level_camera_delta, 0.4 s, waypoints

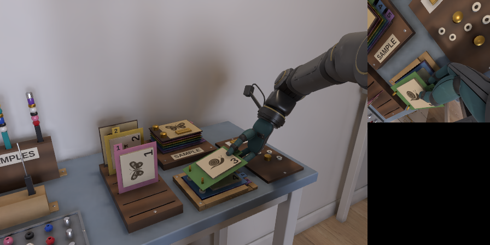R 104 335 565, -83 24 -50, 18 97 16, 3, tips 13 30 104, 17 45 105, 4 45 105. Base. Camera 399, -1 40 92, 100 2 0

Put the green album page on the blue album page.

R500510500500500500498t501509497i500495498m499497499
